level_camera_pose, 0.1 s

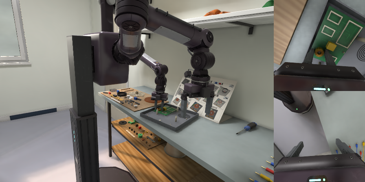R 246 253 596, 0 100 0, 94 0 34, 110. L 173 435 1084, 0 100 1, 90 0 -43, 36. Base. Camera 466, 1 27 96, 100 -2 0
R562563399500600500594500534110 L543609521500600501590500457036 B500500500

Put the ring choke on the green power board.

L543609521500600500590500457045
